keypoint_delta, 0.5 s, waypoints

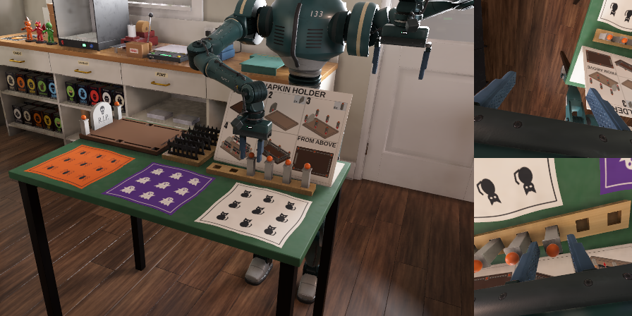R 58 553 1204, -1 100 1, -92 -1 40, 44. L 446 261 1144, 0 100 0, -90 0 43, 110. Base. Camera 634, 1 42 91, 100 -2 0

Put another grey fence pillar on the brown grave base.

R500527500501499500501499500 L500500500
